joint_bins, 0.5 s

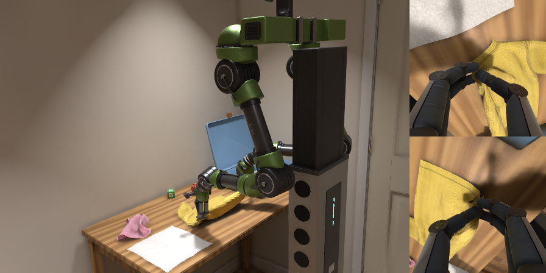R joints -20 -31 120 8 -42 164, 342 -121 90, 15 0 -99, -84 -52 -13, 0, tips 0 -4 140, 12 7 144, -12 7 144. L joints -6 -31 115 19 -37 149, 354 175 62, 17 0 -99, 90 -42 15, 0, tips 0 5 140, 12 -7 143, -12 -8 144. Torso joints 745. Base. Camera -714 1196 782, 68 -69 -24, -72 -69 -5

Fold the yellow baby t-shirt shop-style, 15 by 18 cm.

120 120 116 127 141 133 0 128 128 128 128 128 128 128 128 128 125 121 116 132 142 125 0 128 128 128 128 128 128 128 128 128 128 128 128 128
